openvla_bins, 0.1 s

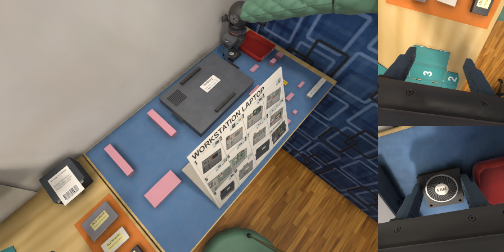R 205 -361 1023, 2 43 90, 71 -64 29, 63. L -330 404 534, 3 42 91, 71 63 -32, 80. Base. Camera 793, -2 -42 -90

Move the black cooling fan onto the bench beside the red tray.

128 128 128 128 128 128 118 128 128 128 128 128 128 185 128 128 128
